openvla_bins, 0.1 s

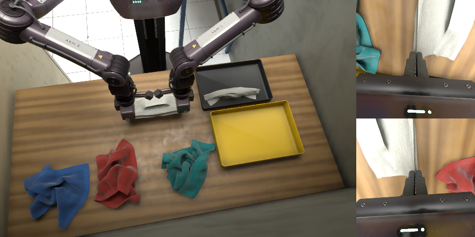R -188 -11 983, -1 47 88, 15 87 -46, 2. L 11 -37 998, -1 47 88, -15 -87 46, 2. Base. Camera 1012, 3 -33 -94

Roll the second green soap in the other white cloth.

127 121 126 125 129 128 9 127 121 126 124 129 128 8 128 128 128
